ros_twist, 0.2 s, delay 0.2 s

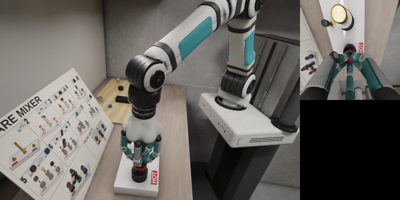R 521 294 114, 0 0 -100, -28 96 0, 16, tips 0 -15 146, 13 -4 147, 9 12 147, -10 14 147, -16 -5 147. Base. Camera 577 654 501, -17 -86 -48, -99 15 7

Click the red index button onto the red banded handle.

twist: {linear: {x: 0.000, y: 0.003, z: 0.001}, angular: {x: 0.00, y: 0.00, z: 0.00}}
gripper: {position: 0.019}
thumb: {thumb_x: 0.000, thumb_y: -0.008, thumb_z: 0.002}
index: {index_x: 0.005, index_y: -0.003, index_z: -0.001}
middle: {middle_x: 0.006, middle_y: 0.001, middle_z: -0.001}
ring: {ring_x: -0.008, ring_y: 0.007, ring_z: 0.003}
little: {little_x: -0.006, little_y: -0.002, little_z: -0.002}
cmd_vel: {linear: {x: 0.000, y: 0.000}, angular: {z: 0.00}}
